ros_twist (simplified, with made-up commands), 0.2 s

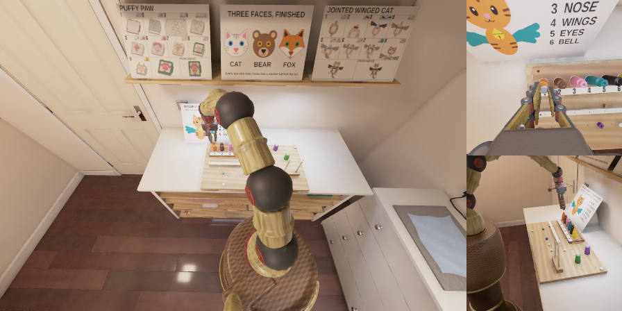R 746 -97 1037, 13 -10 -99, -53 -85 1, 16. Base. Camera 46 154 1812, 52 -31 -80, -50 -87 0

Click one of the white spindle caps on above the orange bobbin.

twist: {linear: {x: 0.011, y: 0.010, z: -0.017}, angular: {x: 0.02, y: -0.02, z: 0.06}}
gripper: {position: 0.000}
cmd_vel: {linear: {x: 0.000, y: 0.000}, angular: {z: 0.00}}
